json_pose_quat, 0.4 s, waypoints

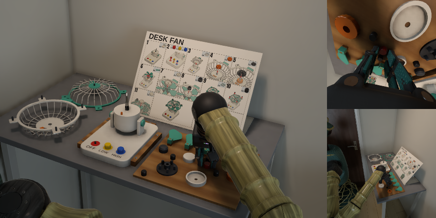R 561 -504 858, 41 1 -91, -6 100 -1, 26. Camera -397 -620 1543, 84 22 -49, 28 -96 4
{"arm": {"position": [0.561, -0.504, 0.858], "rotation": [0.212, -0.030, 0.977, 0.000], "gripper": 0.026}}

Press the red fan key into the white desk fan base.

{"arm": {"position": [0.561, -0.504, 0.857], "gripper": 0.009}}
